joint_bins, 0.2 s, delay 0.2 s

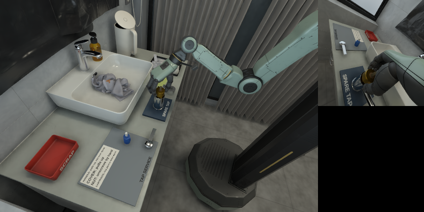R joints -16 14 103 23 -86 -35, 572 234 132, 0 0 -100, 57 82 0, 48, tips 19 22 149, 31 90 150, 8 90 150, -14 49 78. Torso joints 718. Base. Camera 316 792 684, 28 -62 -74, -86 -50 10

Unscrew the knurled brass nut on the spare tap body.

114 122 135 87 135 188 110 128 128 128 128 128 128 128 128 128 128 128 128 128 128 128 128
